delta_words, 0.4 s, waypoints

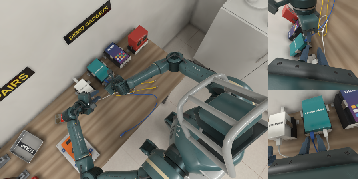R -183 999 408, -49 75 44, 67 0 74, 24. L -233 955 315, 43 61 66, 9 70 -71, 27. Base. Camera 1053, -3 94 34, 100 3 0

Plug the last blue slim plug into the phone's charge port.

R right 53 up 57 near 20 tipnear 14 ccw 16 tipleft 5 open 3 L right 49 down 6 near 94 tipnear 15 ccw 13 tipright 9 B500500500
